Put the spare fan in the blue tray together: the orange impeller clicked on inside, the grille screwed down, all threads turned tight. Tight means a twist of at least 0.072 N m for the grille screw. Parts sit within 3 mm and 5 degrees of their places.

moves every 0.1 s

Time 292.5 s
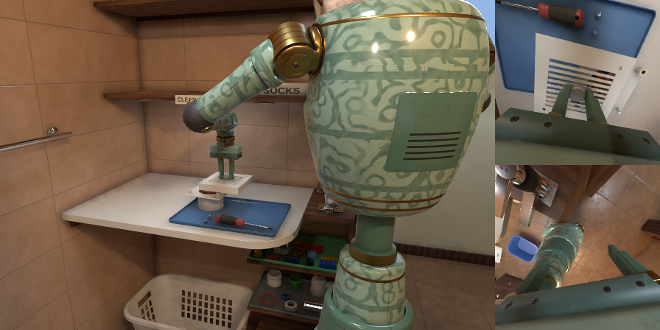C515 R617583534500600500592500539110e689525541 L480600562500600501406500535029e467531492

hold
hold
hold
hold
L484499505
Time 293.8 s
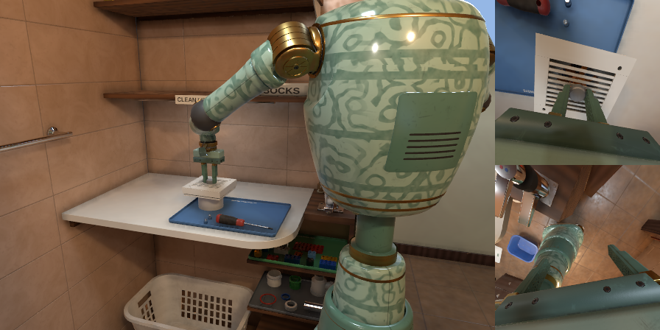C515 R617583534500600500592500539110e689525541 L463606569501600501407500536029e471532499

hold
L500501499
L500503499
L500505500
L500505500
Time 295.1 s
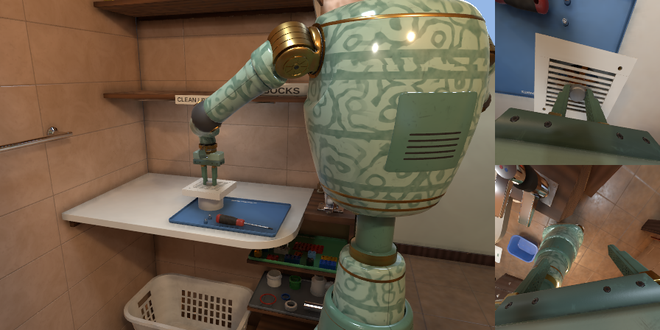C515 R617583534500600500592500539110e689525541 L463608568501600501407500536029e472532499

L500500500500500500511
hold
hold
hold
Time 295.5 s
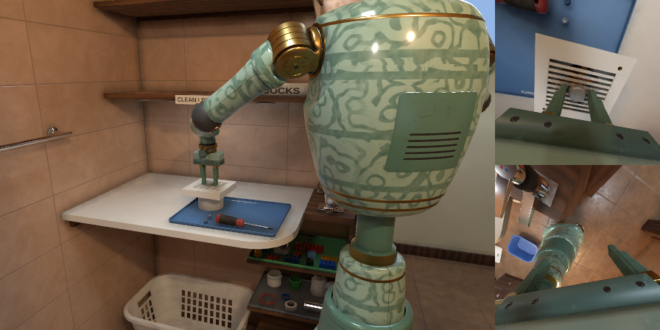C515 R617583534500600500592500539110e689525541 L463608569501600501407500536040e472532499

hold
hold
L501485496499497500500
L501474489499492499500
L501480470500480499500
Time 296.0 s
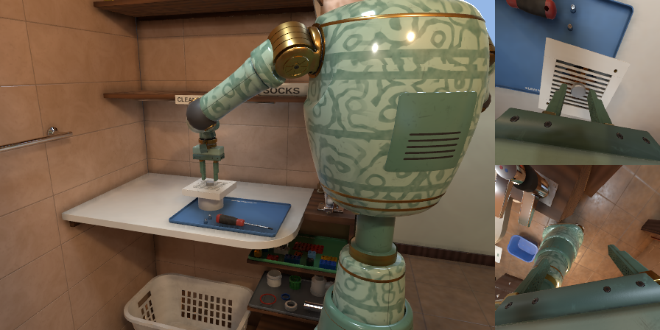C515 R617583534500600500592500539110e689525541 L464602566501600501404501528040e469531496

L502493451499468499500
L503498442499462499500
L504501443499460499500
L504511449498457499500
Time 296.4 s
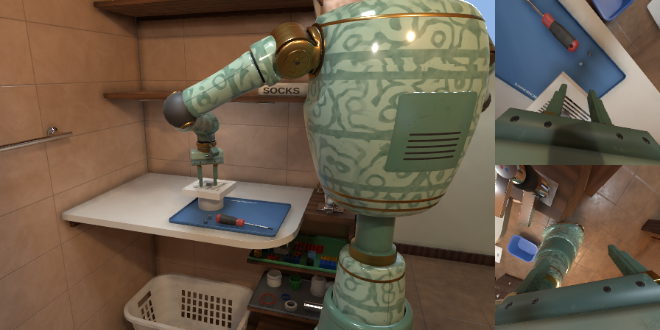C515 R617583534500600500592500539110e689525541 L465602542500600501404500472040e458525475

L503523461498457499500
L501532477499463499500
L501534491499470499500
L501530498499478499500
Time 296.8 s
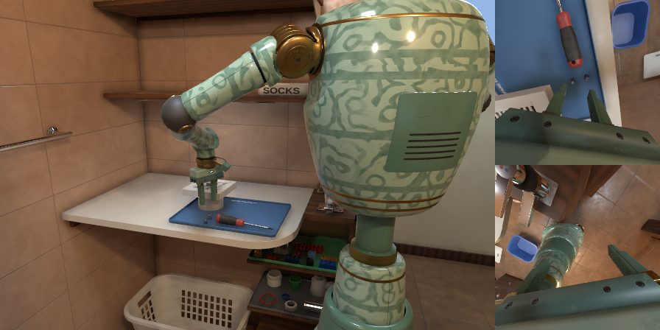C515 R617583534500600500592500539110e689525541 L465615534501600500430500429040e458527469

L500521500500485500500
L500511500500493501500
L501503499500498500500
hold
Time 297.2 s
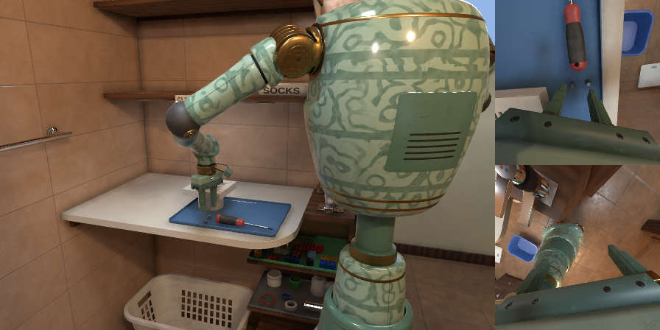C515 R617583534500600500592500539110e689525541 L465619534501600500438500422040e460531470

hold
L500505503500500500482
L500510506500500501500
L501513507
